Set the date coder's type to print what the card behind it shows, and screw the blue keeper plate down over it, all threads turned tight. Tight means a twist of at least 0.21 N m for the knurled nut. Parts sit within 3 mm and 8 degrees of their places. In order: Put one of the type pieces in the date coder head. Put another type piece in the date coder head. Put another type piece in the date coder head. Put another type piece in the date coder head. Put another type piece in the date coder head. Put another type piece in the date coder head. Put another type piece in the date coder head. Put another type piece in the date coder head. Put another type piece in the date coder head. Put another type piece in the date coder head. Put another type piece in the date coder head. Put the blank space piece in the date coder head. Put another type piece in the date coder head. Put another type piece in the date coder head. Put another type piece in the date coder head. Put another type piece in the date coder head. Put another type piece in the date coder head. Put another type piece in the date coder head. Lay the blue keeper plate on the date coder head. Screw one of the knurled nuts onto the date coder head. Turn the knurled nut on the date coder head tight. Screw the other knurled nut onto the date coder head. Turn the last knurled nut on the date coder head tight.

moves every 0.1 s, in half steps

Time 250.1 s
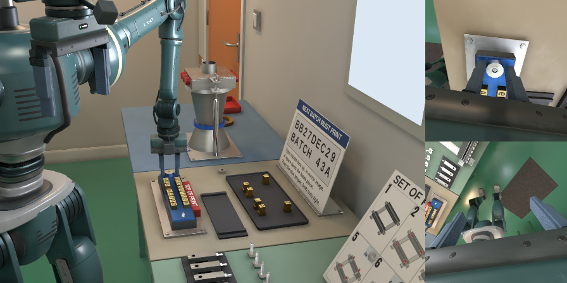C522 R449558431500600500454500411110e381515403 L466675611500600500599500510034e468545624

L500500500500396500500
L501500502499392498500
L500500500499392498500
L500500500500390500500
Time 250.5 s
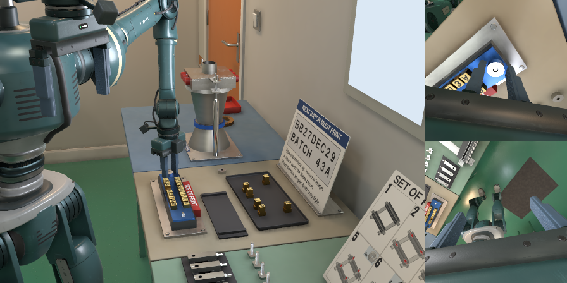C522 R449558431500600500454500411110e381515403 L466675611500600500560500580034e462546628

L498500501500390500500
L498498501499388498500
L500498500499390498500
L500500500500388500500
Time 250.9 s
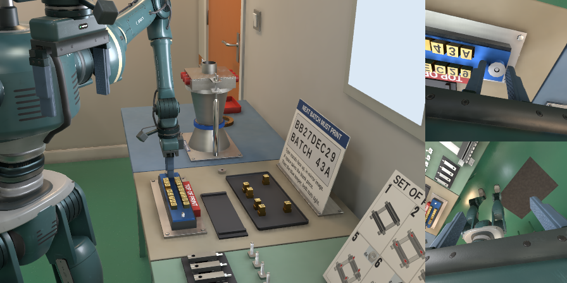C522 R449558431500600500454500411110e381515403 L466674611500600500480500598034e456547631

L498500501500390500500
L500500500499388498500
L500500500499390498500
L500500500498390501500
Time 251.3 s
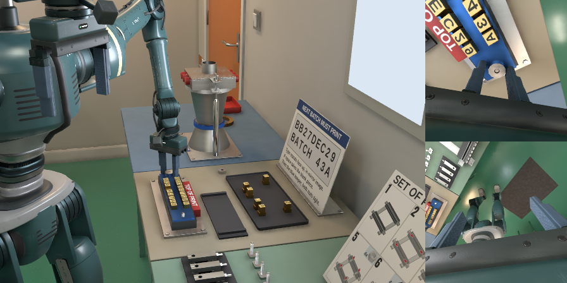C522 R449558431500600500454500411110e381515403 L466675611500600500408500540034e451549633

L500500500500388500500
L500500500500390500500
L500500500499392498500
L498500501500390500500e471512510
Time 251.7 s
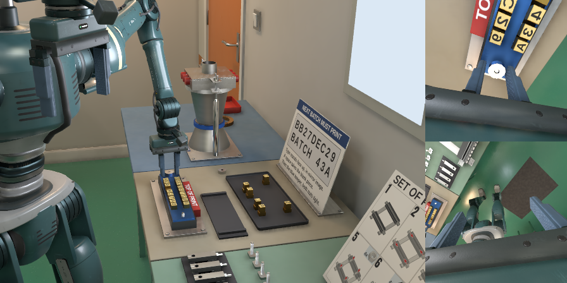C522 R449558431500600500454500411110e381515403 L466675611500600500410500457034e447551635

L500500500500390500500
L500500500500390500500
L500500500500390500500
L500500500500388500500
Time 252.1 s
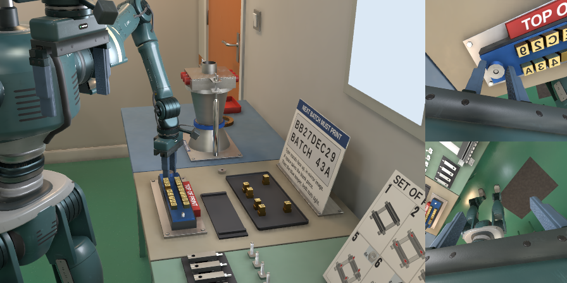C522 R449558431500600500454500411110e381515403 L466675611500600500462500408034e441553637

L498500501500392500500e470514508
L500500500500408500500
L500500500500436500486
L500500500500504500500
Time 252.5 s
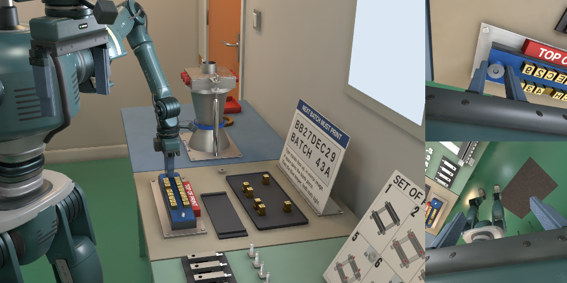C522 R449558431500600500454500411110e381515403 L466675611500600500528500404028e436556638

L500500500500572500500
L500500500500600500500
L500500500500606500500e522488494
L500500500500604500500
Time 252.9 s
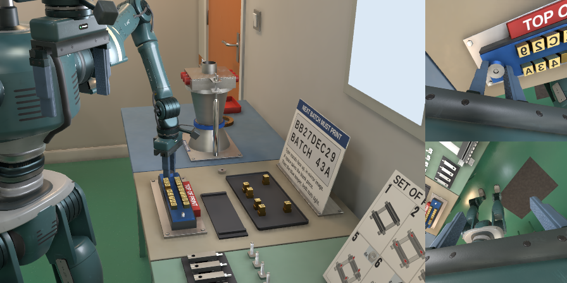C522 R449558431500600500454500411110e381515403 L466675611500600500455500411027e441553637

L500500500500604500490
L500500500500604500500
L501500502500600500500
L501500502500574500500
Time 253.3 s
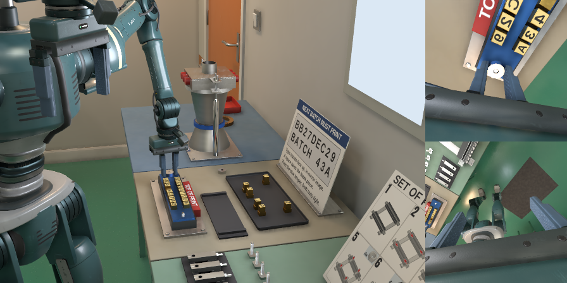C522 R449558431500600500454500411110e381515403 L466675611500600500406500466027e446551635

L503500501500546500500
L503500501500536500500
L503500501500534500500
L503500501500534500500
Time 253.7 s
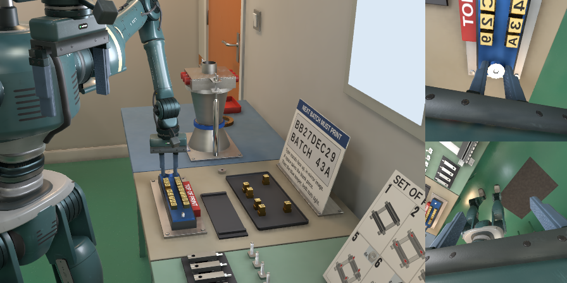C522 R449558431500600500454500411110e381515403 L466675611500600500400500494027e448550634

L503500501500540500500
L503500501500564500500
L503500501500590500500
L503500501500602500500e515496494
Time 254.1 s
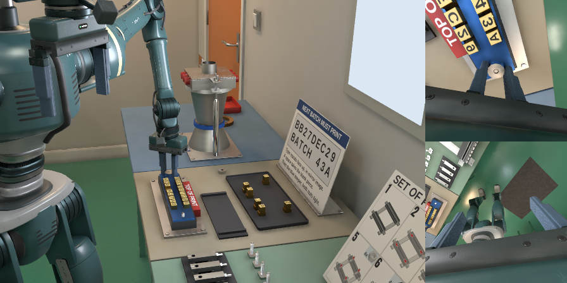C522 R449558431500600500454500411110e381515403 L466675611500600500412500548027e451549633

L503500501500598500500
L503500501502568499500
L499500498500464500500
hold
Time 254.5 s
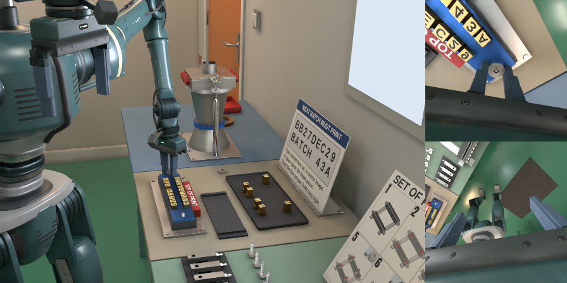C522 R449558431500600500454500411110e381515403 L466675611500600500419500558026e452549633

hold
L499500498498500501504
hold
L499500498500508500500
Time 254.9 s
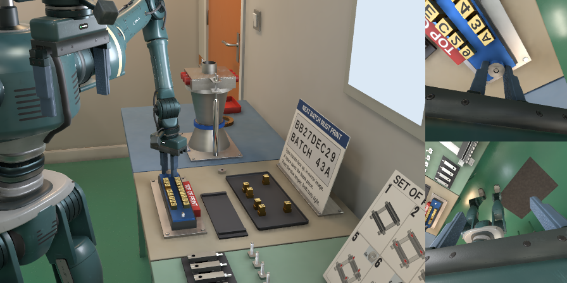C522 R449558431500600500454500411110e381515403 L466675611500600500418500557026e452549633

L499500498500522500500
L499500498500524500500
hold
hold
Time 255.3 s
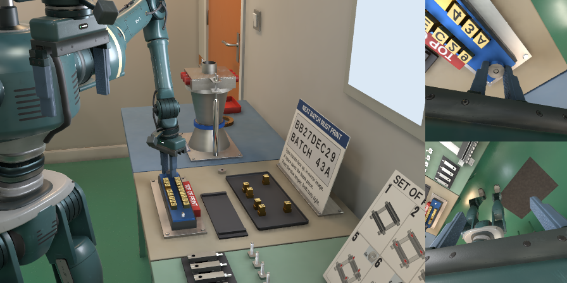C522 R449558431500600500454500411110e381515403 L466675611500600500426500567025e453549633

L500500500500476500510
L502500499500448500509
L503500501500426500500
L501498502500410500500
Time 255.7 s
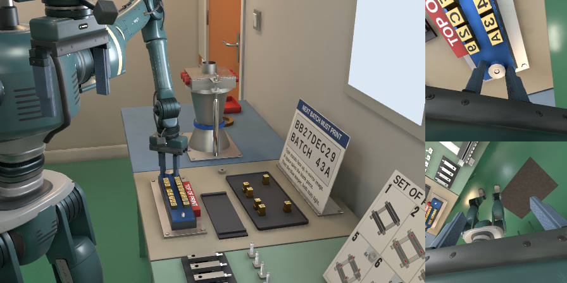C522 R449558431500600500454500411110e381515403 L466675611500600500404500529034e451549633

L501498502500404500500
L500500500499406498500
L500500500500418500500
L500500500500440500486
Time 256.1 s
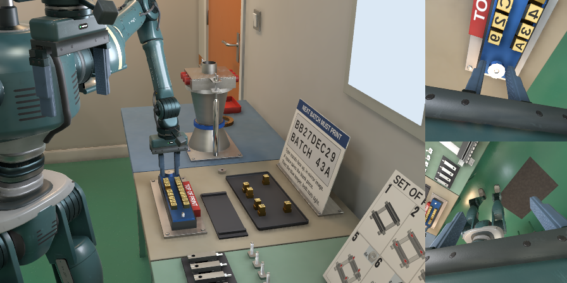C522 R449558431500600500454500411110e381515403 L466674611500600500406500465034e447551635

L500500500500492500500
L500500500500540500500
L503500501502560499500
L503500501502566499500
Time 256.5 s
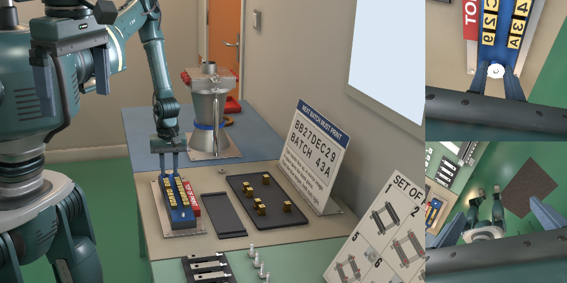C522 R449558431500600500454500411110e381515403 L466675611500600500400500492027e448550635

L503500501500566500500
L503500501500562500490e508494498
L503500501500546500500
L500500500500500500504
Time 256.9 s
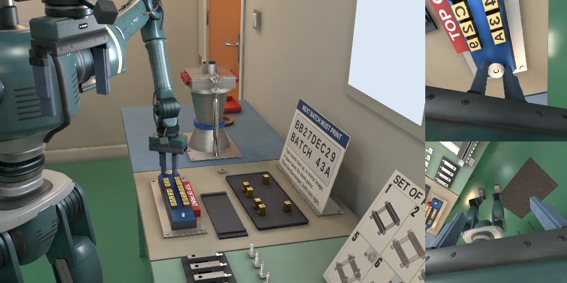C522 R449558431500600500454500411110e381515403 L466675611500600500404500527025e450549634

hold
hold
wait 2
L500500500500500500500
L500500500500512500500
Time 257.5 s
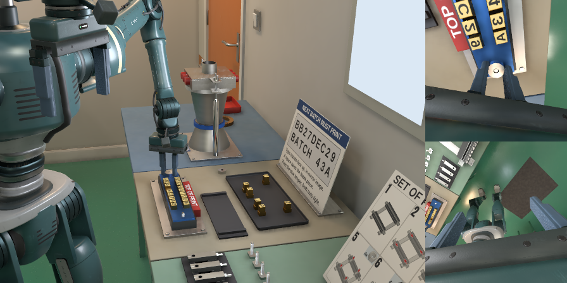C522 R449558431500600500454500411110e381515403 L466675611500600500403500522025e450549634

L500500500500524500500
L500500500500522500500
hold
hold
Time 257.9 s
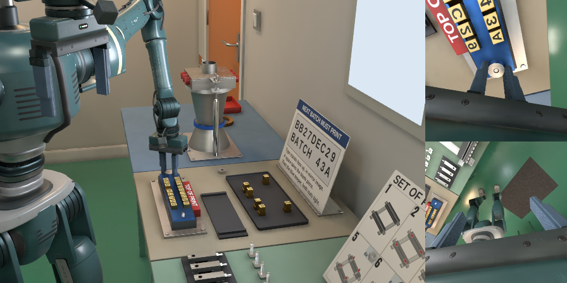C522 R449558431500600500454500411110e381515403 L466675611500600500405500533026e450549634

L500500500500502500516
hold
hold
hold
